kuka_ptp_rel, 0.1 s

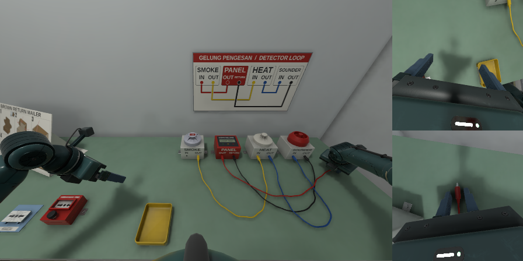R joints 71 54 -101 37 68 -44 67, 547 -686 16, 27 -53 -80, -89 -45 0, 30. L joints 10 57 2 133 66 -95 13, 396 294 176, 42 -19 -89, -43 -90 0, 110. Torso joints 458. Base. Head 0 35. Camera 117 0 543, 82 0 -57, 0 -100 0

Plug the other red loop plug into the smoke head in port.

R: PTP_REL {A1 0.01, A2 -0.26, A3 0.05, A4 -0.40, A5 0.19, A6 -0.24, A7 -0.39}
R: GRIP(0.0)
